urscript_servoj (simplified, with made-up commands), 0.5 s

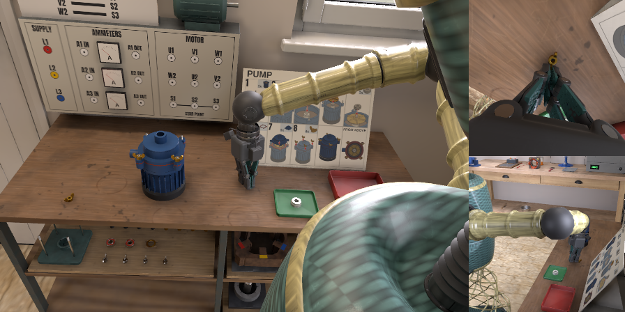R joints 109 38 61 114 105 72 60, 635 -109 25, -13 -2 -99, 13 -99 0, 2. Torso joints 555. Base. Camera -17 257 693, 71 -35 -62, -38 -92 7
servoj([1.9008, 0.6613, 1.0618, 1.9833, 1.8271, 1.2603, 1.0537])
rq_move(251)
set_torso([0.555])
set_base([0.000, 0.000, 0.0000])

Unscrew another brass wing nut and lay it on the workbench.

servoj([1.9025, 0.6616, 1.0620, 1.9842, 1.8280, 1.2601, 1.0539])
rq_move(196)
set_base([0.000, 0.000, 0.0002])
